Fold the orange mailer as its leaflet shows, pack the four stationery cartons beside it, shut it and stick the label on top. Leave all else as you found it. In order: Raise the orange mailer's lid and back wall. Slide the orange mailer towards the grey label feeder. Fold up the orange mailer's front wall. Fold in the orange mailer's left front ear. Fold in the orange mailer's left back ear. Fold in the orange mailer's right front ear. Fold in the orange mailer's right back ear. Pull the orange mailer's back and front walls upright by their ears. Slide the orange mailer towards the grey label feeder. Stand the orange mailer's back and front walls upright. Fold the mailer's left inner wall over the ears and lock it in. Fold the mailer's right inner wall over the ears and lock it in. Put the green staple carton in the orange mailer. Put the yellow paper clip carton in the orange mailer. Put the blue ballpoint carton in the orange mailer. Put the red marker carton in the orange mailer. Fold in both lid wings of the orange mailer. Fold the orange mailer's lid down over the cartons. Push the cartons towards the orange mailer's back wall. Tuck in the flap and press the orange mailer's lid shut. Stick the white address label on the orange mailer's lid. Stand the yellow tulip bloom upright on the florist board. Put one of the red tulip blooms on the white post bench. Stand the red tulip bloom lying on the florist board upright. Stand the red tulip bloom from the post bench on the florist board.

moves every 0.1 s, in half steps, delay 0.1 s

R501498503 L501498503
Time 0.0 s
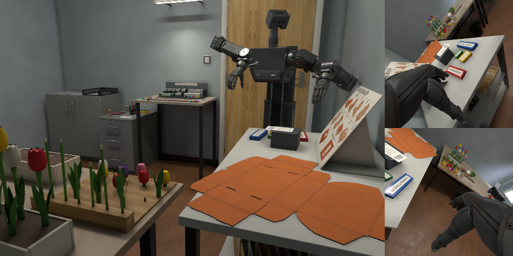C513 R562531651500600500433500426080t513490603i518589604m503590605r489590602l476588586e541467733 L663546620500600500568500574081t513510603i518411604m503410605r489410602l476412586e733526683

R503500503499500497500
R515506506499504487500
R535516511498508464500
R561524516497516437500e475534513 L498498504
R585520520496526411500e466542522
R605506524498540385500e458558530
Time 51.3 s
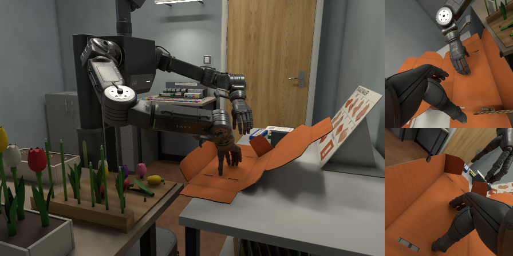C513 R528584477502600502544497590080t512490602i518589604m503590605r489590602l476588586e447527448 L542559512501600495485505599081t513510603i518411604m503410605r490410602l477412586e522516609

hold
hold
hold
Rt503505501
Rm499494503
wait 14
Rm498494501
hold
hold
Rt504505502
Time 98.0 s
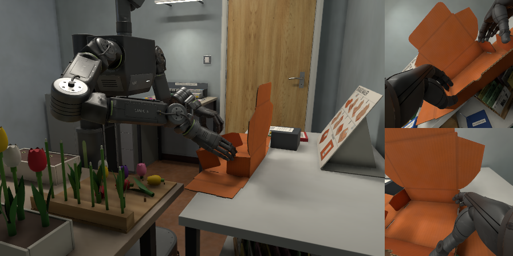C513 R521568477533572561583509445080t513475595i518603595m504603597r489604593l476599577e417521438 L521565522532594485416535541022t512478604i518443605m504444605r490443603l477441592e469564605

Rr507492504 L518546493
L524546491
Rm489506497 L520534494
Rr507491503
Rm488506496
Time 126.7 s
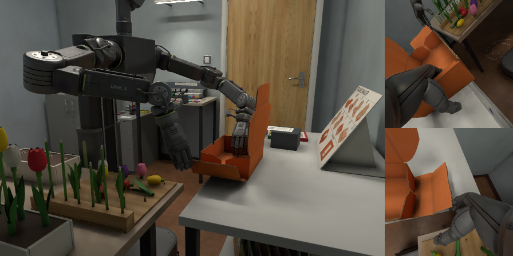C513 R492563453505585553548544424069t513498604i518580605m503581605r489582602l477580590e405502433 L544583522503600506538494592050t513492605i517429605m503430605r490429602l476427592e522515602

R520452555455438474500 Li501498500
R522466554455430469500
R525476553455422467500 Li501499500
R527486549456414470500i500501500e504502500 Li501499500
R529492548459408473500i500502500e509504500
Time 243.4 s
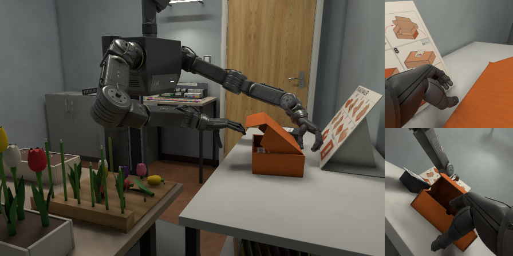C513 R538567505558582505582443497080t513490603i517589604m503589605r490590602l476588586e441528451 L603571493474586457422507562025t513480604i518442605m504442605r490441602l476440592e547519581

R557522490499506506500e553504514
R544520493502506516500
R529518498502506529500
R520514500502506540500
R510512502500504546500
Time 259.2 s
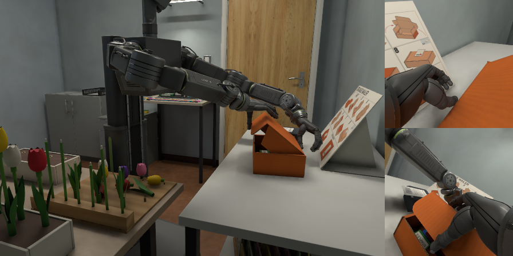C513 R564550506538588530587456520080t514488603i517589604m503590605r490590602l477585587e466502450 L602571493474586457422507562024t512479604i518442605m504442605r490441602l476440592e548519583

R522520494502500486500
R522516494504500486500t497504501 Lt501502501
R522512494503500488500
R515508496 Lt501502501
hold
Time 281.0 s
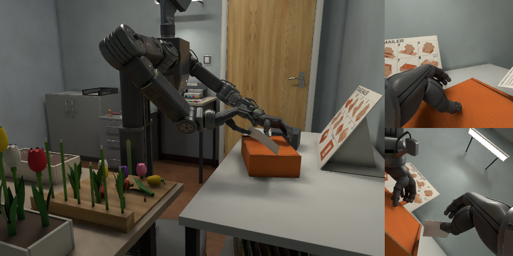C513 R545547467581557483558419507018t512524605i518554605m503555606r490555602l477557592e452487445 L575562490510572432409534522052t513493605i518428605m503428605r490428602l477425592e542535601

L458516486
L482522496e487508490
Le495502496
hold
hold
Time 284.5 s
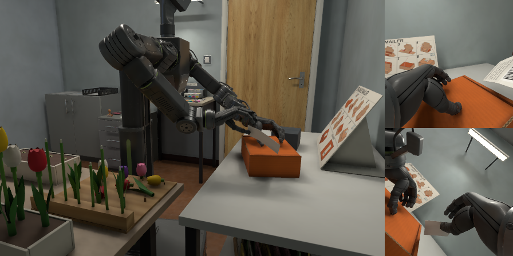C513 R545547467581556483558419507018t512524605i518554605m503555606r490555602l477557592e453487445 L568564487512572432408533519052t513493604i518428605m503428605r490428602l477425592e539537598

L503478503
R502496510508494492500 L512468503502502501500
R506494516517490486500 L521466503504506502500t501500500
R510494522522486479500 L539468500507512505500t505496501e535454500
R511496525522484479500 L556472501511518509500t506495501
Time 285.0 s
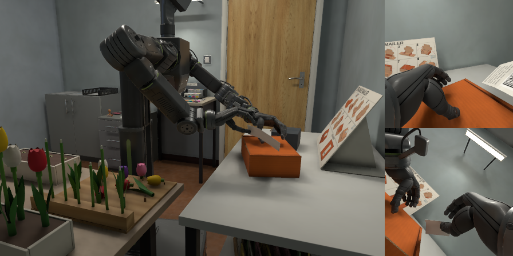C513 R546546469583554488555417505018t513524604i518554605m503555606r490555602l477557592e453488445 L570559487511573433408533521057t506498603i518428605m503428605r490428602l477425592e541535598

R514498528523484482500 L579476500516524514500
R516498529522484486500 L587476501517526516500
R515500531522484490500t499500501 L565480502510518511500
R517500531520484494500 L531484503
R518502534519484495500
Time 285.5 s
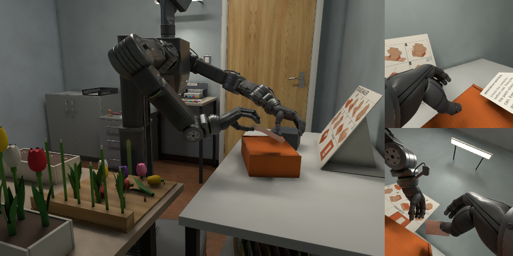C513 R549546475590543507544410495018t513524604i518554605m503555606r490555602l477557592e459493444 L584555487493580440410521538053t512493604i518428605m503428605r490428602l477425592e549520596

R519504537519484495500
R522508540518482495500
R523512541517482496500
R525514544514484498500
R523514541514486498500
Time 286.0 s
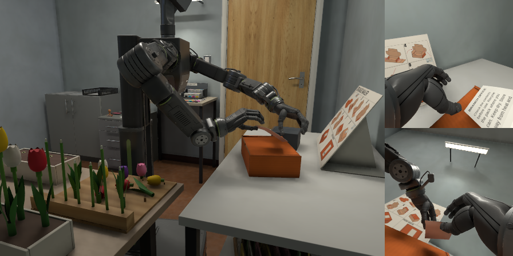C513 R554547482589538523542410488018t512524605i518554605m503555606r490555602l477557592e465499444 L585554487493580441410521539053t512493604i518428605m503428605r490428602l477425592e550519596

R515510531510490498500t500500499
hold
hold
R498498504
hold
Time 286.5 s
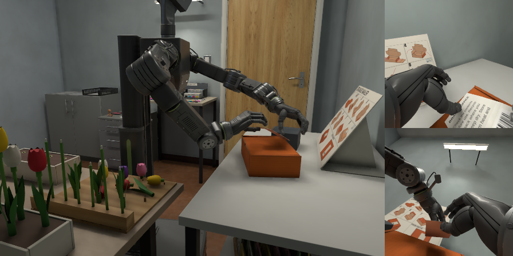C513 R558549489588535533542410485018t512524604i518554605m503555606r490555602l477557592e469503444 L586554487493580440410521539053t512493604i518428605m503428605r490428602l477425592e550519596

Rt501500500
hold
hold
hold
Rt500500501
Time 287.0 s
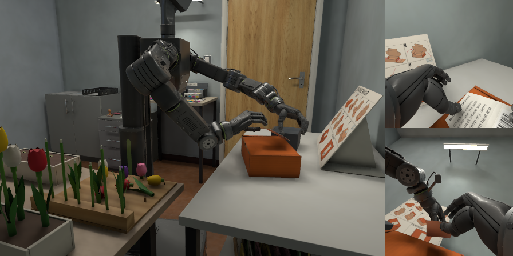C513 R558549489588535533542410485018t513524604i518554605m503555606r490555602l477557592e469503444 L585554487493580440410521539053t512493604i518428605m503428605r490428602l477425592e550519596

hold
hold
hold
hold
Rt499500500
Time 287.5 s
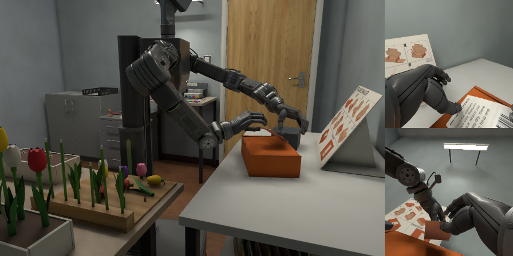C513 R558549489588535533542410485018t513524605i518554605m503555606r490555602l477557592e469503444 L585554487493580440410521539053t512493604i518428605m503428605r490428602l477425592e550519596

hold
Rt499500499
hold
hold
hold
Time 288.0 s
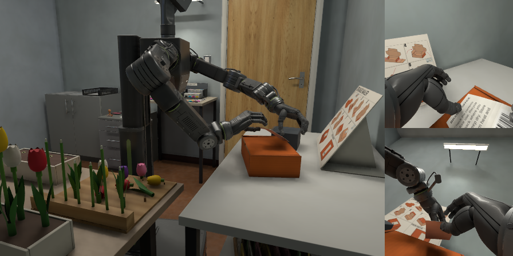C513 R558549489588535533542410485018t512524605i518554605m503555606r490555602l477557592e469503444 L585554487493580440410521539053t512493604i518428605m503428605r490428602l477425592e550519596

hold
Rt501500500
hold
hold
hold
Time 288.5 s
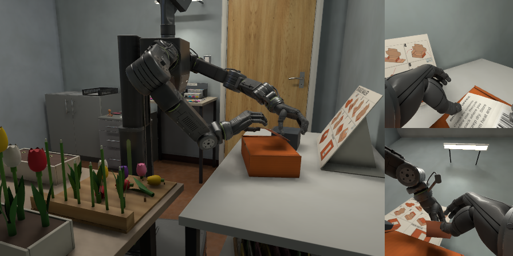C513 R558549489588535533542410485018t513524604i518554605m503555606r490555602l477557592e469503444 L585554487493580440410521539053t512493604i518428605m503428605r490428602l477425592e550519596

hold
R498504504497496501500t500501501
R498510505493492501500
R496516505493492501500 L495508502
R494518504493492501500 L491516500
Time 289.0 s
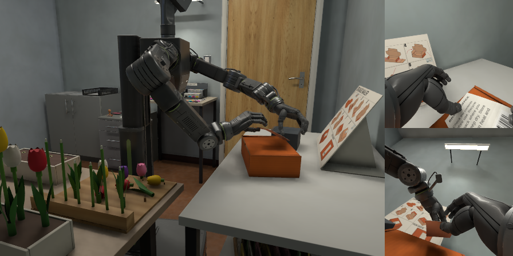C513 R557550489587536534542410487018t513524605i518554605m503555606r490555602l477557592e469503444 L585554487493580440410521539053t512493604i518428605m503428605r490428602l477425592e550519596

R492520503 L489522500
R493522501 L489524500
R492524499t499499499e516510503 L491524500
R492524499e519506502 L493524501
R495516498e513504501 L495522502
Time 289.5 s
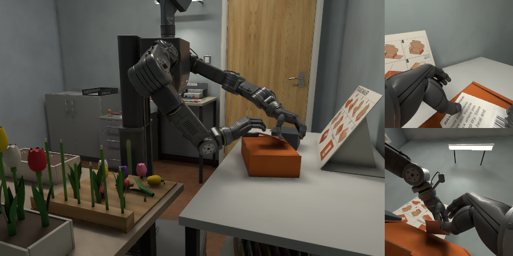C513 R556555489585537536543410491017t513525605i518554605m503555606r490555602l477557592e471505445 L584559486493580440410521539053t512493604i518428605m503428605r490428602l477425592e548522595

L496520500
L497518501
L497516501
L498510504
Rt501500500
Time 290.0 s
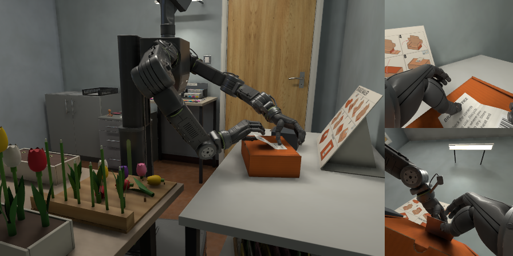C513 R556557489585537536543410491018t512524604i518554605m503555606r490555602l477557592e472506445 L583564486493580440410521539053t512493604i518428605m503428605r490428602l477425592e546524594

hold
Rt501501500
Lt496501500
hold
R497506503499502502500 L499504502501500498500t495501500
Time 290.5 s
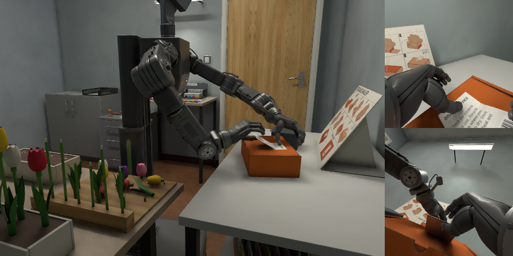C513 R556557489585537536543410491018t512524604i518554605m503555606r490555602l477557592e472506445 L583564486492580440410520539051t515492604i518428605m503428605r490428602l477425592e546524594

R494512504498504504500
R490516502498504505500 Lt494502500
R488514501498506505500t501500501
R486510502498506505500 Lt493502500
R483506504
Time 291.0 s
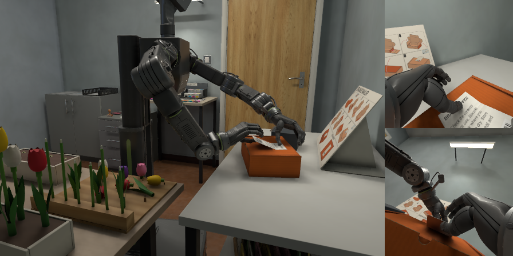C513 R554560489585540533545411491018t513524604i518554605m503555606r490555602l477557592e472506445 L583564486492580441410520539051t515492604i518428605m503428605r490428602l477425592e546524594

R477504503497504503500 Lt492502500
R472502505497504503500
R467500505496504505500t501501499 L499506502t490500500
R465498504498504505500
R462496503498504505500t502501499 Lt488494499
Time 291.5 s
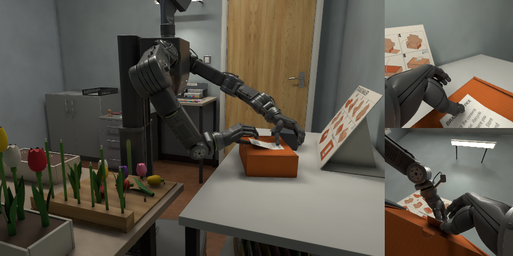C513 R550562489585543529547412491018t512524605i518554605m503555606r490555602l477557592e470506445 L583564486492580441410520539058t516499605i518428605m503428605r490428602l477425592e546524594

R458496501497506507500 Lt487491499
R457492499496510509500t501500500 Lt487490499
R460492497495512511500 Lt487490499
R475494498t499499500 Lt487490499
R487496499 Lt487489499
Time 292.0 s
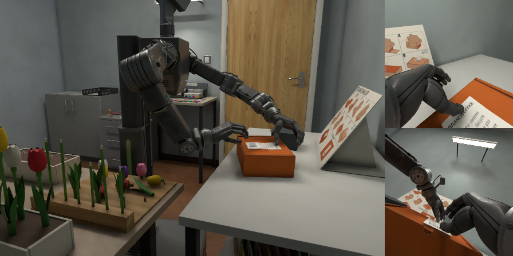C513 R541561489584549523552415490017t513524604i518554605m503555606r490555602l477557592e465501444 L582564486492580441410520539056t515497604i518428605m503428605r490428602l477425592e546524594

hold
Lt487490498
hold
hold
hold
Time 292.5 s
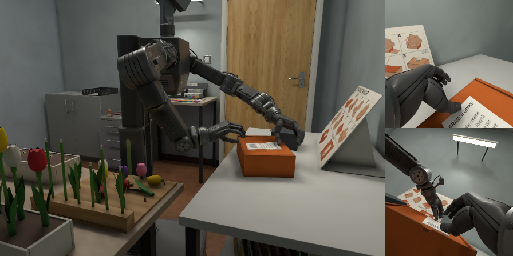C513 R540560488584550521553416490018t513524604i518554605m503555606r490555602l477557592e464500444 L583564486492580441410520539050t512491604i518428605m503428605r490428602l477425592e546524594

R502500501 Lt490496499
R502502501 Lt490497499
Lt491498499
hold
Lt491499499
